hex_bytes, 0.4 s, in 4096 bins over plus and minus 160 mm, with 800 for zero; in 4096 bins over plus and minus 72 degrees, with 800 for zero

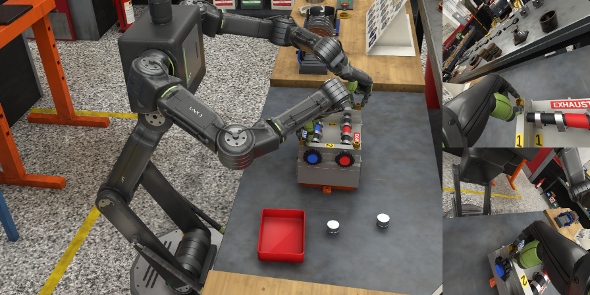R 176 859 1255, 0 100 0, -46 0 89, 4, tips 15 34 124, 15 62 125, 6 44 65, -10 41 58, -21 40 52. L 371 857 1433, 1 100 -1, -97 1 -22, 6, tips 14 -31 124, 15 -61 126, 7 -44 65, -10 -41 58, -21 -40 52. Base. Camera 1026, -4 57 82, 100 7 0

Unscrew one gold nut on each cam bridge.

81480280780C804C55E2380079880D80586080E8008008008008008008008008008048077F67FE7FDC24D998058577FE7F479A80380181382B7FC80182F7FA800815800800800
